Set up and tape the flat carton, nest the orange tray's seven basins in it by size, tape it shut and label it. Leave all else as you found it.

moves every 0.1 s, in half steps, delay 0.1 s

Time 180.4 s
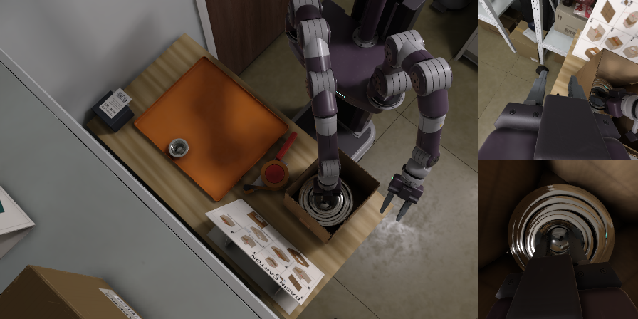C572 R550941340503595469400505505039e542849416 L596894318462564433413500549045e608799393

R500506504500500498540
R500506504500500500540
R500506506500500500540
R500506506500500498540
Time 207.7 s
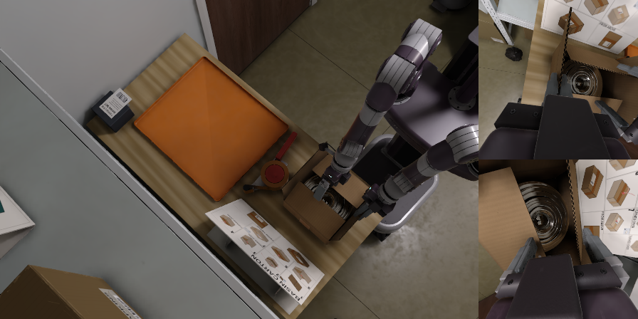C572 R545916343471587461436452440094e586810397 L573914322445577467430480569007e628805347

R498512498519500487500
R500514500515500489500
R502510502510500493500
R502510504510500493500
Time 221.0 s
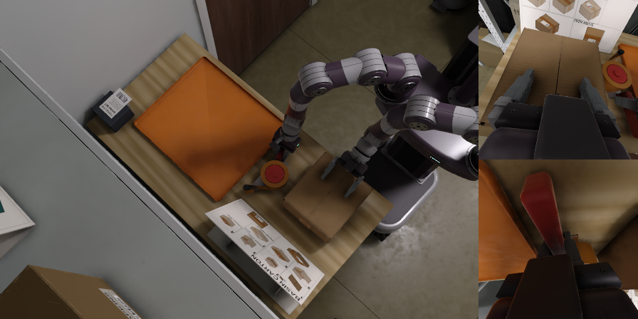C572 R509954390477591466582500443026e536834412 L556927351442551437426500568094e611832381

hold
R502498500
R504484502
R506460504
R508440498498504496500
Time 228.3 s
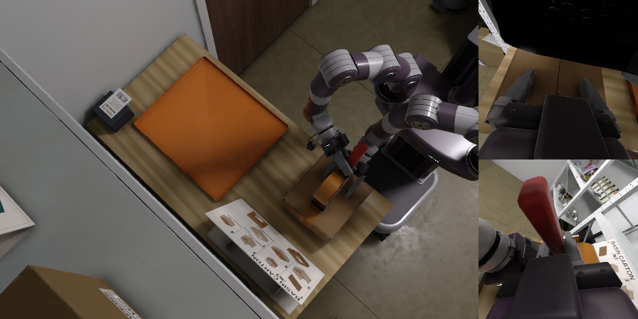C572 R566890353548527416455426450027e549807406 L558923351441553438427500569094e614826379

L573492456500526500500
L563496449500532500500
L555498447500534500500
L547498445500536500500
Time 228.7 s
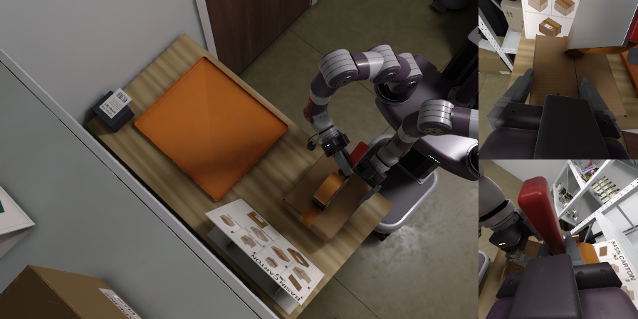C572 R566890353548527417454426450027e549807406 L571922342431553451442500582094e618823367

L531496446500536500500
L513498447502536500500
L477500445502536500500
L443498439500536502500
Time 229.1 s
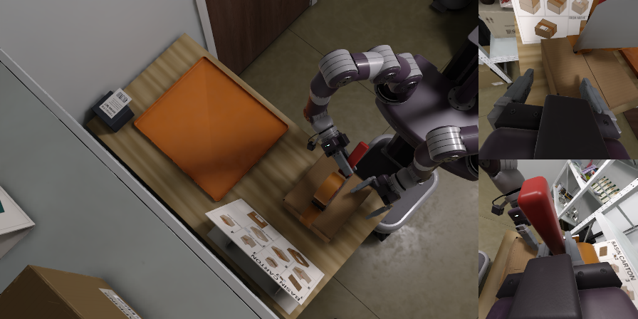C572 R566890353548527417454427450027e549807406 L576921330421553471465500594094e622822345

L424498436500538502500
L422498435500538500500
L426496436500536500500
L429496438500534500500
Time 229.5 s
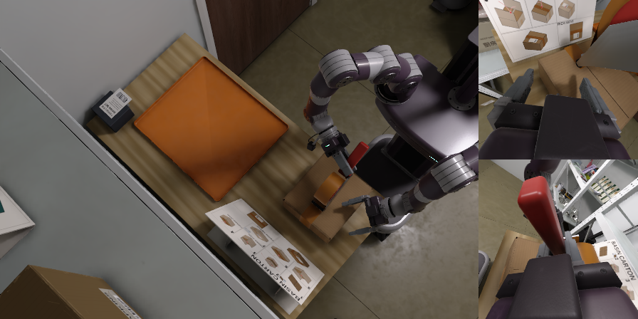C572 R566890353548527417454427450027e549807406 L561921317415553492491500600094e623824327

L456498457500522500500
hold
hold
hold
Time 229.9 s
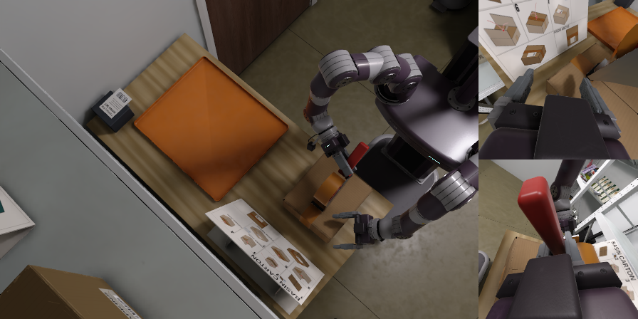C572 R566890353548527417455426450027e549807406 L554921310415553503504499600094e623826322

hold
hold
R504504500 L500498500
L498498500
hold
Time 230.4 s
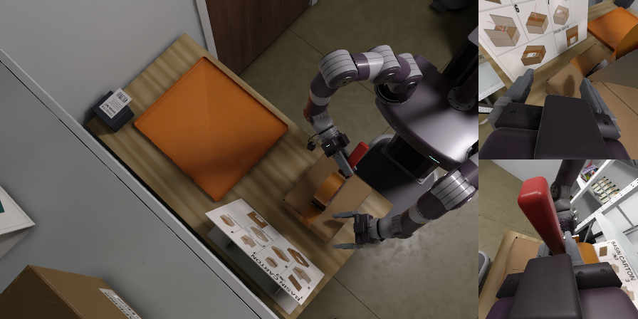C572 R566890353548527417455426450027e549807406 L553921310415553503504500600094e623826322

L500500502
hold
hold
B496500500
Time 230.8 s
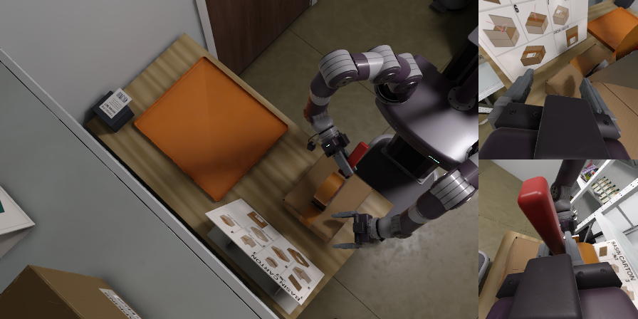C572 R566890353548527417455426450027e549807406 L553921310415553503504500600094e622827322

B483499500
B467498500
B454497500
L511490511 B449496500
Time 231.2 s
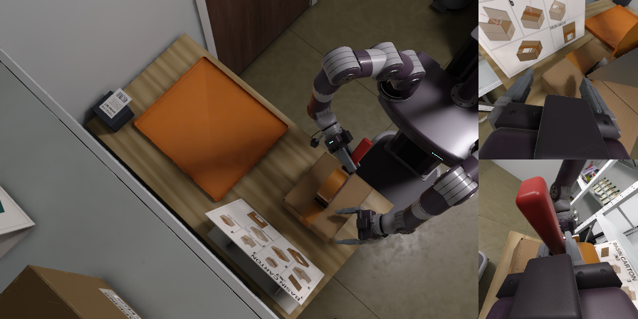C572 R574891361548527417454427450028e557807415 L560922318415553503504500600094e630826331

R508500506506500496500 B452496500
B464497500
B481499500
hold
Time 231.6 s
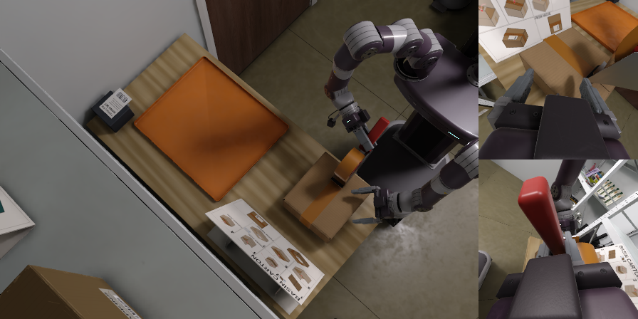C572 R585890375548528417454427449027e567807426 L572920332415552503503500600094e640827342

hold
hold
hold
hold
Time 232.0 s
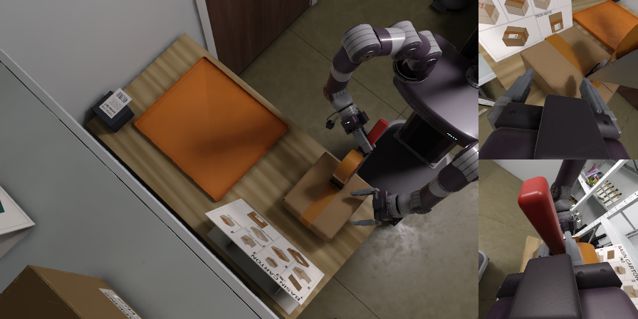C572 R584891373548527417455426450027e567807426 L571922330415553503504500600094e640827342

R511498517502500498500e507498510 L489504517500500500460
R515500525504500494500 L472512526500500500460
R520500529506500492500 L472518526498500500460
R526500530 L485518517498500500460
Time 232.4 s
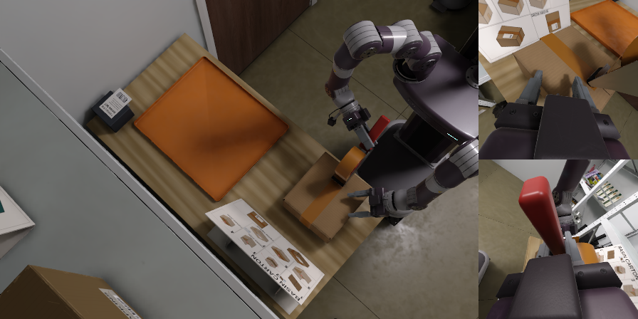C572 R586890377548527416455426450027e568807429 L567923334415553503504500600052e638829346

R532502532506500494500 L500526508500500500460
R532502532 L506522502500500500478
R532500530 L506514500
R530500528504500496500
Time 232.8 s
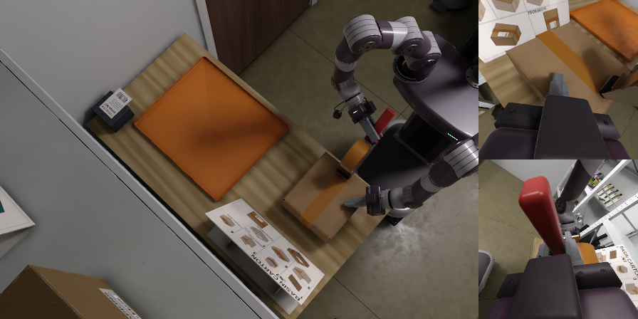C572 R592890384548528417454427450027e568806433 L566927335415552503504501600000e636832346

R527502526498500500500
R525508523494500506500e497516522 Le496504500
R521512521492500508500
R519512519489498509500
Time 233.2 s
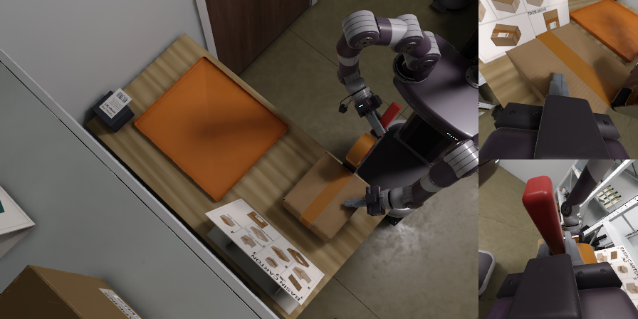C572 R597892389546526415456424452027e567809438 L566927335414552503504501600000e636832345

R513516511492498508500
R504522502
R494516492
R489508485
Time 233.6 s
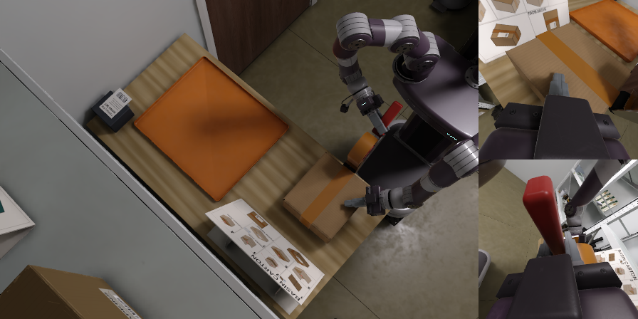C572 R598896390547525415458422454027e563814438 L566927335414552503504501600000e636832345

R489510485
R491518487 L506512500
R492528492
R494532494
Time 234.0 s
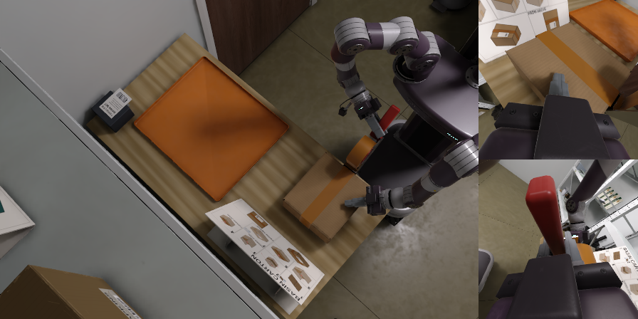C572 R597901388547526416457423452027e561818436 L566927335414552503504501600000e636832345

R494534496
R494530494496502506500
R487508485502502500500
R479484477510500493500
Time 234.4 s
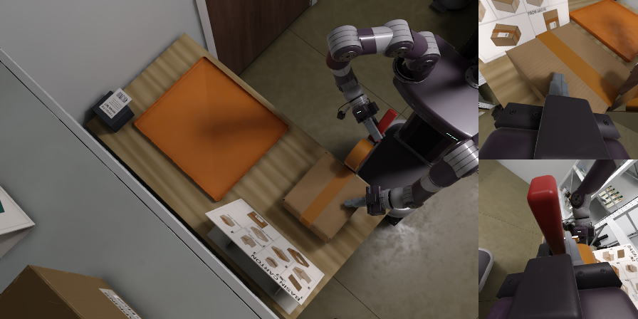C572 R596906387547526416455425451027e558824435 L566927335414552503504501600000e636832345

R476470471515500489500
R474468470515500487500
R472470468515500487500
R470474468515500487500
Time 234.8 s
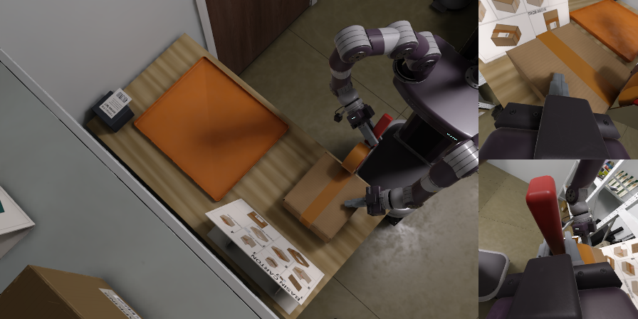C572 R591901382552532421446441440027e564814429 L566927335414551503504501600000e636832345

R470478466515500489500
R472480468513500489500
R489480487506502494500
R509482511
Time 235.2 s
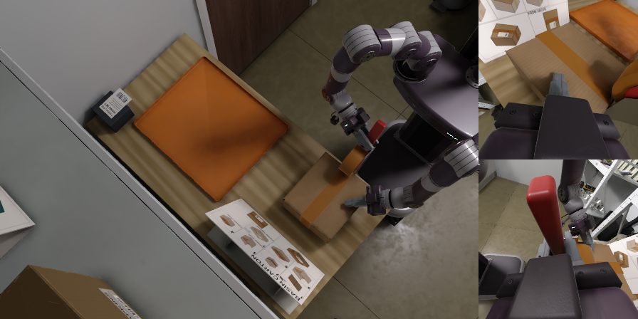C572 R587897378555536425440454434027e568809426 L566927335414551503504501600000e636832345

R515486515
R510492509
hold
hold
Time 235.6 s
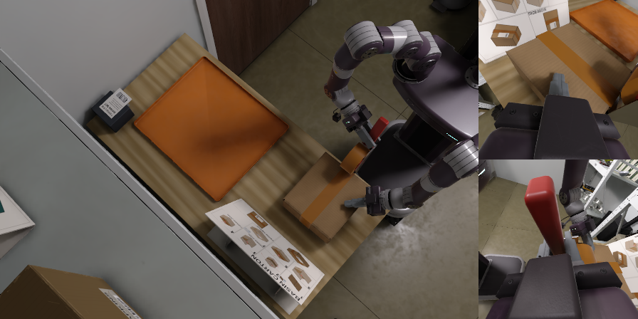C572 R589896380555536424440453435027e569808428 L566927335414551503504501600000e636832345

R515490515
R524484531500498504500 L506510502
R509484551501492516500 L510504505
R486488561502486528500 L514498503
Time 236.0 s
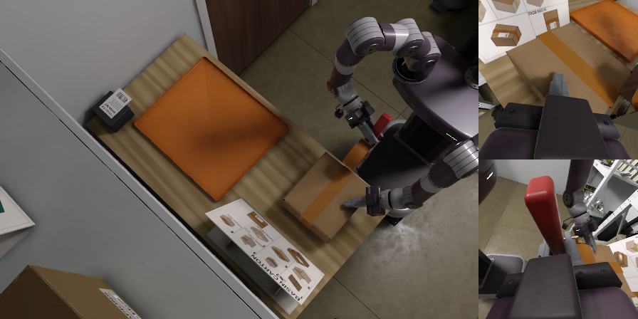C572 R591894386555539426444451433027e571804432 L566927335415552503504501600000e636832345

R472492567504482534500 L512490501
R470492568506480534500 L510482501
R472492569506480536500 L510480501
R472492569506482536500 L510480499500502500500
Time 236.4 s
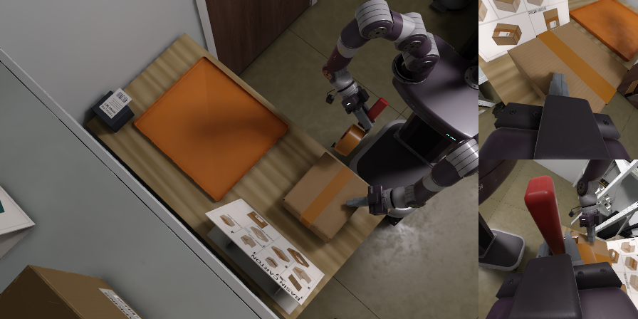C572 R585893400552555435465444425027e578796441 L568924335415553503504500600000e638829346

R470492566506482536500 L506482494500504498500
R466494566506482536500 L502484492498506496500
R464502562506482536500 L501486490498506496500
R459510556508482537500 L501486490498506494500
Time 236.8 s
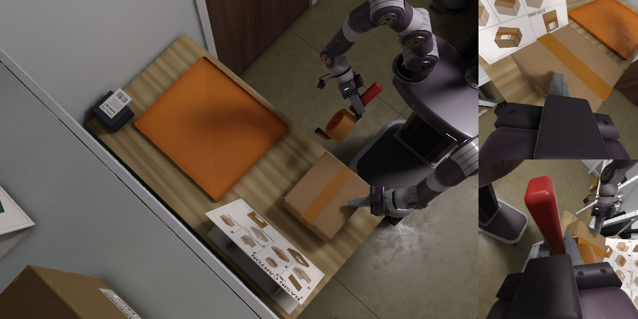C572 R578892413544570443488442420027e584791447 L569921334417555505507501600000e639826345

R453520549508482537500 L499486490500508494500
R447528543508482537500 L497486488500508494500
R446534539506482536500 L495488486498510494500
R444534537506482536500 L493488484496510492500
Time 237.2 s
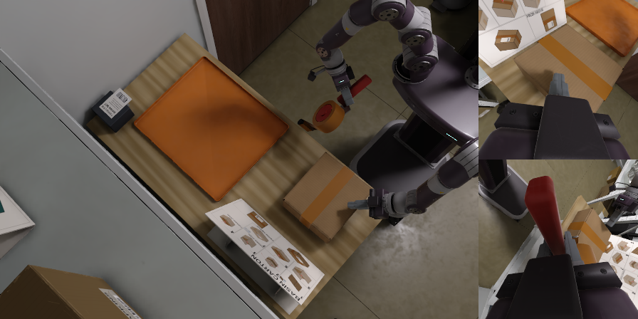C572 R567898423532582453512447416027e584792449 L567918331420559510513501599000e640823343

R444534537506482536500 L493488484498512492500
R444532539508482539500 L493486482498512492500
R446532539508484539500 L495488484498510492500
R444530539506484538500 L495488484496510492500
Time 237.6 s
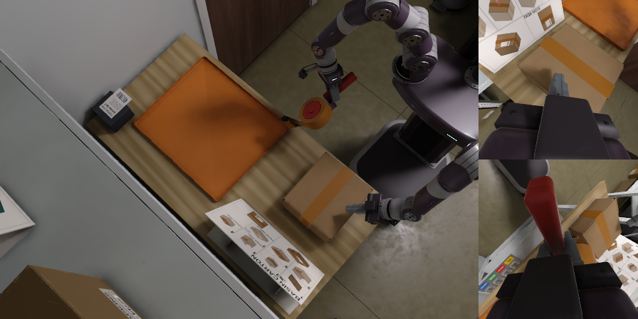C572 R555906431517590461535457417027e581794451 L565916327425564515521502598000e640821341

R438530537506484536500 L493488484498512492500
R430530538506484534500 L493488482498512492500
R418532537506484532500 L493488482498510492500
R406532539504486532500 L493488482498510492500
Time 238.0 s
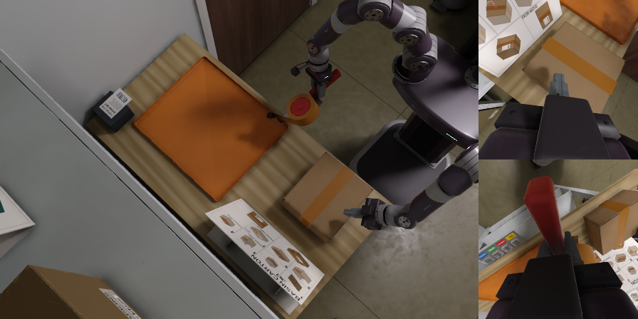C572 R540913438500594466553471420027e575799454 L563914324430569520529501596000e639821338

R400532538504488530500 L493488484498510492500
R398530540504488530500 L495488484496512494500
R398530538504488530500 L495486484496512494500
R398528538504488530500 L495488482498510492500
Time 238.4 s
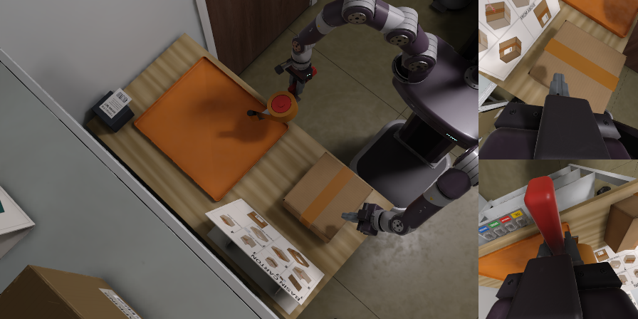C572 R519921446486594469565485425027e566809458 L561912320436573524537501593000e638822337

R398528538504488530500 L493488482498510492500
R402526536504488530500 L495488482498510492500
R437514524
R475500511499498510500 L502496496
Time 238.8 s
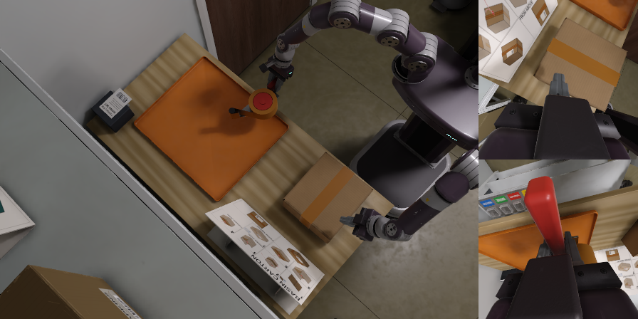C572 R501927453474592471572499430027e559819461 L560910317442577527542500591000e637823335

hold
hold
L504498500500502500500
hold
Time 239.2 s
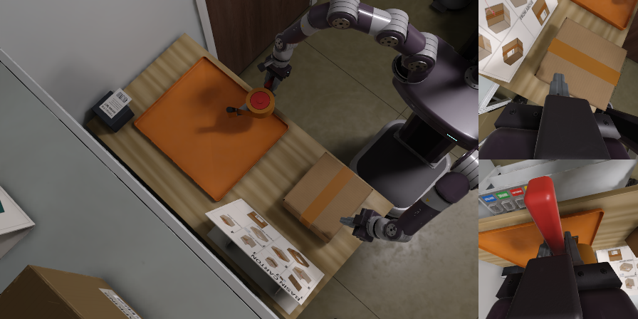C572 R501926453472591471572500431027e559820461 L560910317442577527543500590000e637823335

hold
R502492500
hold
hold
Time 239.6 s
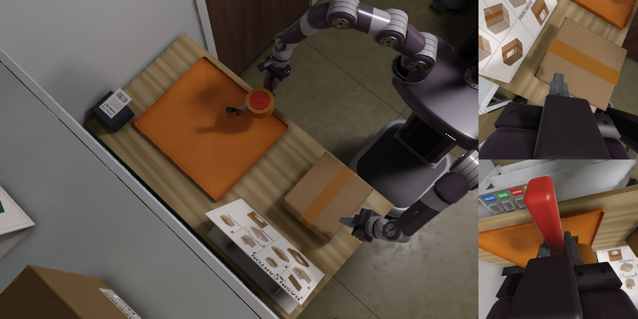C572 R500926453472591471572500431027e559819461 L560910317442577528543500590000e637824335

hold
hold
B501498500
B502492500
B505484501
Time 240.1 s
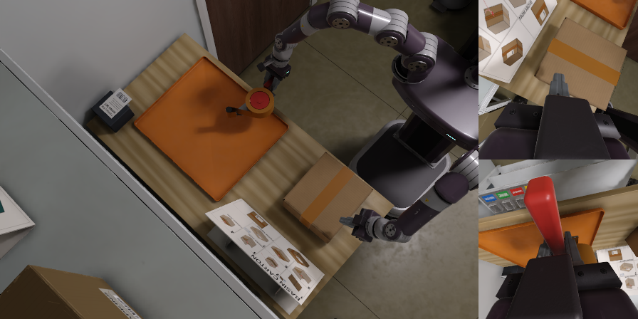C572 R500926454472591471572500431027e558819462 L559910317442577528543500590000e635824335

B507474501
R496498502496502502500 B510465501
R496500504 B512458501
B514451501
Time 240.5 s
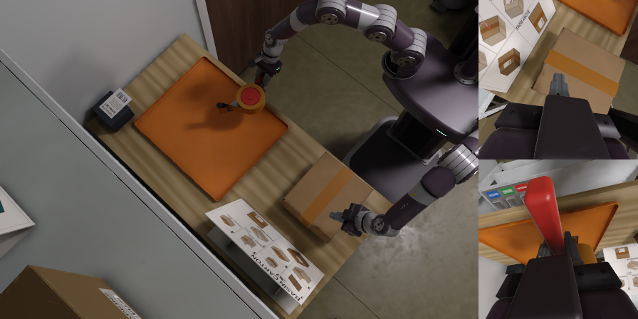C572 R487926460471591470572500430027e546820468 L547910324442577528543500590000e623824342

B515445501
B517439502
B518436502
B519433502
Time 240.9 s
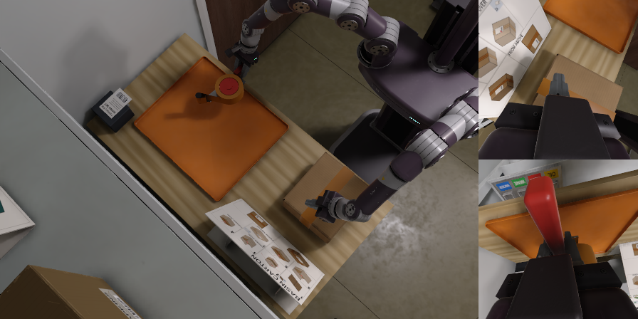C572 R465926472472591470572500431027e524820480 L526910336442577527543500591000e602824355

B519432502
B519432502
R504492498 B519432502
B518434501
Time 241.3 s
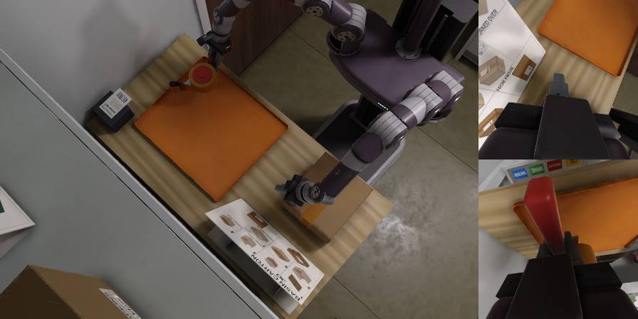C572 R439926485472591470572500431027e498819494 L500910350442577527542500591000e577824369

B517439501
B516443502
B514450502
B512457501
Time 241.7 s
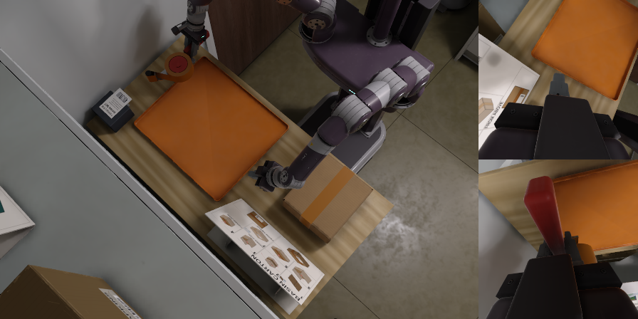C572 R417927497472591470573499431027e476819506 L479910361442577527542500591000e556824380

B510464501
B508473501
B505481500
B503490500
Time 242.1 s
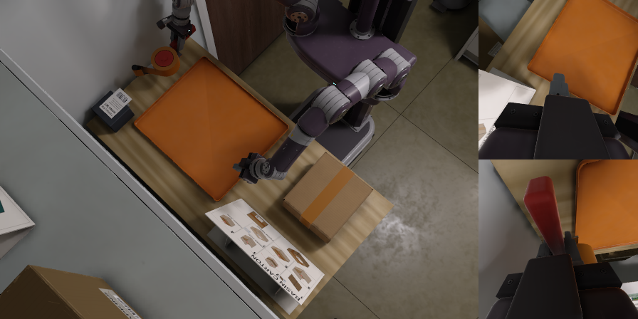C572 R406926503472591470573499431027e465819511 L468910367442577527541500591000e545823386

hold
hold
hold
hold
